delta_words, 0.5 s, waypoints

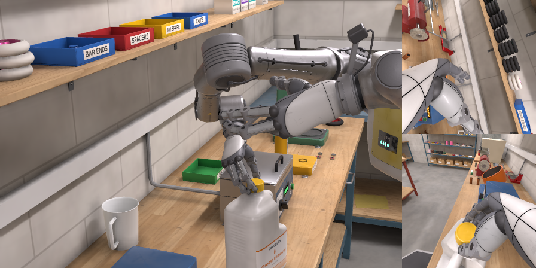R 123 569 1312, 43 87 -25, -49 -1 -87, 39, tips 13 18 134, 26 73 136, 6 74 135, -11 47 60. L 79 221 872, -62 4 78, 69 -44 58, 104, tips 9 10 133, 26 -112 135, 6 -113 135, -11 -43 72. Camera 853, -1 31 95, 100 3 0

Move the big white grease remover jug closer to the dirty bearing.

R right 33 up 2 near 17 ccw 15 close 15t501536490i497483494m500484493r500499500 L right 1 away 1t500500500i499500500r500500500
